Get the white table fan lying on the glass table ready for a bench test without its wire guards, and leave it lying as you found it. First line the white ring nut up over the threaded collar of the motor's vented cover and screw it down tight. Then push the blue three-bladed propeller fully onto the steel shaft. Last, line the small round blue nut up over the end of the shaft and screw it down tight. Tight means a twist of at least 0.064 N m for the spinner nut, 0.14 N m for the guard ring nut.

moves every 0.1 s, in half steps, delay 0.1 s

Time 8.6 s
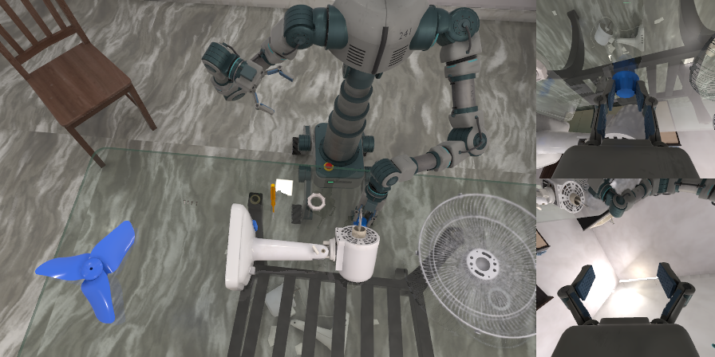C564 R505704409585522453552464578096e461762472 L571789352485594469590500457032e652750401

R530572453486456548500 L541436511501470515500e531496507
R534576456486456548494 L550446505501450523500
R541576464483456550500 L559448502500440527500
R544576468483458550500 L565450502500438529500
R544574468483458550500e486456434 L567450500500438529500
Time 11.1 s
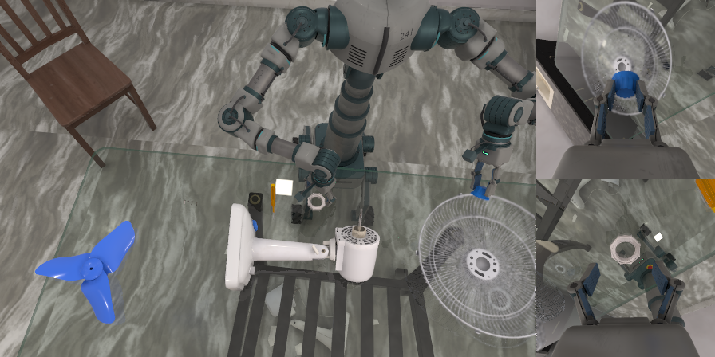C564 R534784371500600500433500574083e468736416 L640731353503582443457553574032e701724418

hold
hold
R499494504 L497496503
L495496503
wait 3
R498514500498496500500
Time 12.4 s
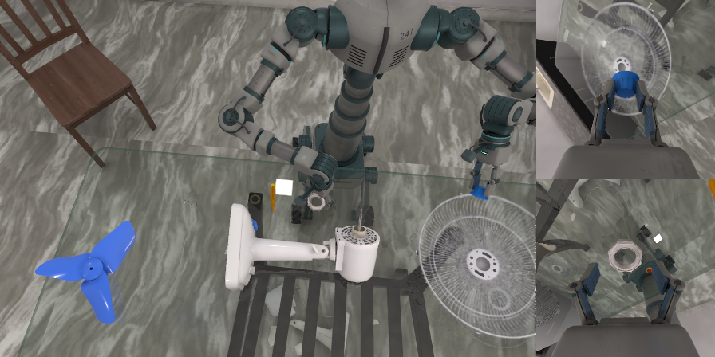C564 R533791370500600500430500572083e468738417 L640731353503582443457553574032e700724418

R500526502
R500522502
R500512502
hold
hold
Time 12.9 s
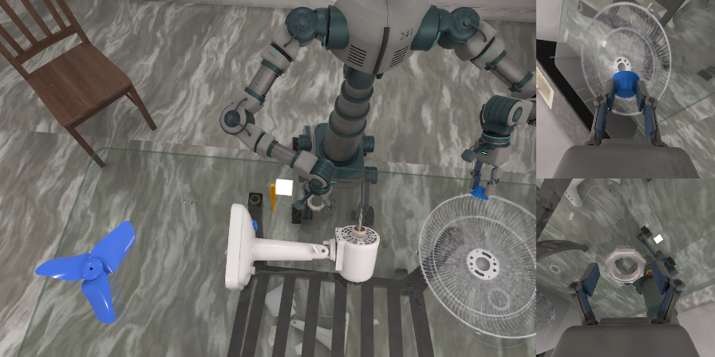C564 R534798370500600500430500571083e469741418 L640731353503582443457553574032e700724418

R498496502498500500460
R498498502500500500460
R500498502500500500460
R500496502500500500460
R500496502500500500490
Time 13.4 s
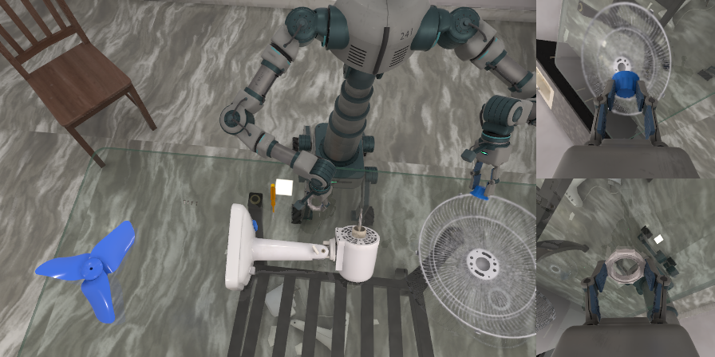C564 R534798370500600500430500571059e469741418 L640731353503582443457553574032e700724418

R498498502500500500490
R500498502500500500490
hold
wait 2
R498472502
R500446500498498500500
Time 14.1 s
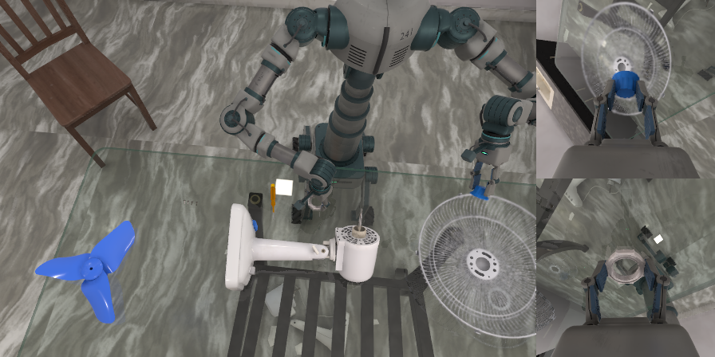C564 R534798370500600500430500571058e469741418 L640731353503582443457553574032e700724418

R507426495493494503500
R518418492487488505500
R533412480475478511500
R545412471466468515500
R552412468462464516500
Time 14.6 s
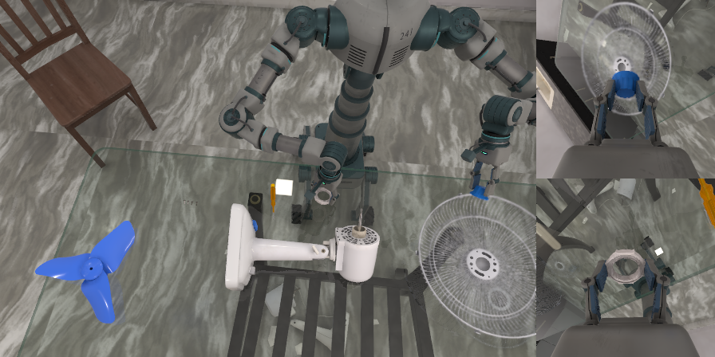C564 R539776366496599485421506561058e470733413 L640731353503582443457553574032e700724418

R554412469460464516500
R552412468460464514500
R552412468460464514500
R552414468460464514500
R547422469465466513500
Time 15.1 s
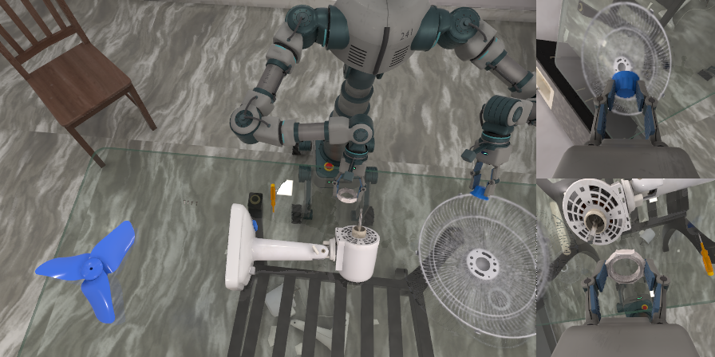C564 R555750356494583444403509523058e481719400 L640731353503582443457553574032e700724418

R533454472476476509500
R516488475487488505500e509502496
R503500484494494501500
hold
hold
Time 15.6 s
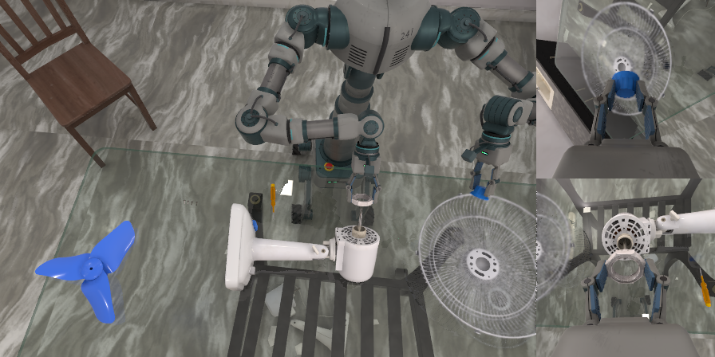C564 R561745350498575434401506510058e484717398 L640731353502582443457552574032e700724418

hold
hold
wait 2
R499506487
R500516473
R499526467
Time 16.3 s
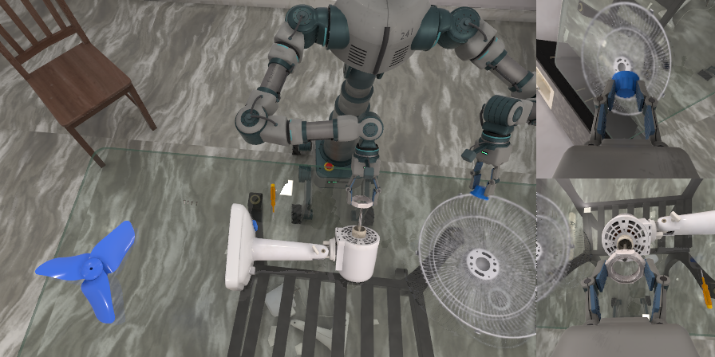C564 R560746348498575434401506510058e484717398 L640731353502582443457553574032e700724418

R499532467
R498536469498500500500
R498536471
R498530473
R496524479
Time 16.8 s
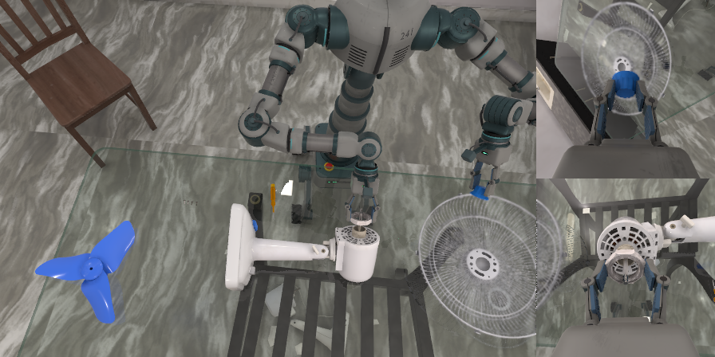C564 R560756339497575434401506511058e485721398 L640731353502582443457553574032e700724418

R496512489
R498502500
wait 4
R498496502
hold
hold
hold
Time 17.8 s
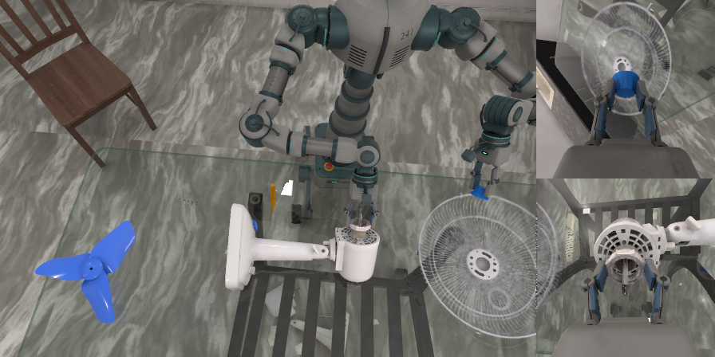C564 R560759336498575434401506510058e486722398 L640731353502582443457552574032e700724418

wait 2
R500500502
R498502500
R498502498
R499502496
R498504498
R498504498
